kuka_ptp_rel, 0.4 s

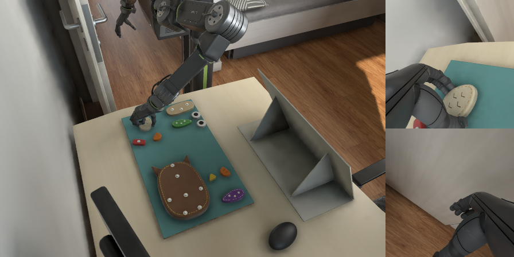R joints 82 128 -132 131 51 -31 19, 160 -428 688, -28 2 -96, 96 -1 -28, 81, tips 13 -10 103, 18 89 104, 3 90 105, -11 90 102, -24 88 86. L joints 35 118 -86 130 -42 5 111, 263 404 766, 1 1 -100, -88 47 0, 46, tips 13 -9 105, 20 -68 106, 5 -68 105, -8 -34 55, -18 -33 50. Torso joints 612. Base. Camera 371 1176 1571, -25 -63 -74, -93 36 0

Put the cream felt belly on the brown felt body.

R: PTP_REL {A1 -0.03, A2 -0.01, A3 0.01, A4 -0.04, A5 0.06, A6 0.06, A7 -0.05}
L: PTP_REL {A1 -0.07, A2 0.03, A3 0.05, A4 0.06, A5 0.00, A6 -0.05, A7 0.01}
L: GRIP(26.4)
L: SET_thumb({thumb_x 0.1, thumb_y -13.7, thumb_z -2.0})
L: SET_index({index_x -0.3, index_y 5.7, index_z -0.7})
L: SET_middle({middle_x 0.0, middle_y 4.8, middle_z -0.8})
L: SET_ring({ring_x 0.1, ring_y 0.1, ring_z -3.0})
L: SET_little({little_x 0.9, little_y 0.0, little_z -3.1})
